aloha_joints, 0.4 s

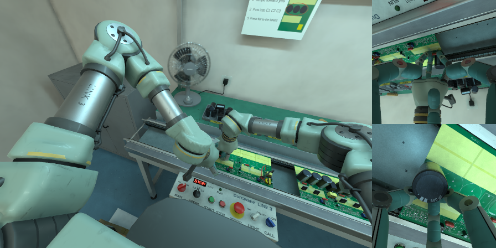R joints 88 5 -111 76 -113 76 -38, 546 47 92, 9 1 -100, -2 -100 -1, 11, tips 0 -24 147, 6 3 146, -8 4 147. L joints 114 19 -128 139 -154 76 -147, 429 95 206, 51 -17 -85, -12 96 -26, 36, tips 0 26 133, 23 -13 132, -22 -13 133. Torso joints 355. Base. Head 22 42. Camera 104 75 669, 68 26 -68, 38 -93 3
[1.986, 0.329, -2.241, 2.431, -2.692, 1.328, -2.563, 0.26, 0.000, 0.026, 0.133, 0.023, -0.013, 0.132, -0.022, -0.013, 0.133, 1.536, 0.093, -1.944, 1.329, -1.968, 1.329, -0.659, 0.07, 0.000, -0.024, 0.147, 0.006, 0.003, 0.146, -0.008, 0.004, 0.147, 0.355, 0.000, 0.000, 0.000, 0.385, 0.734]

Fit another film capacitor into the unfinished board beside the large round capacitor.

[1.986, 0.328, -2.240, 2.430, -2.691, 1.328, -2.563, 0.25, 0.000, 0.026, 0.133, 0.023, -0.013, 0.132, -0.022, -0.013, 0.132, 1.542, 0.067, -1.964, 1.308, -1.973, 1.350, -0.661, 0.00, 0.000, -0.015, 0.143, 0.000, -0.005, 0.141, -0.002, 0.000, 0.144, 0.355, 0.000, 0.000, 0.000, 0.384, 0.734]
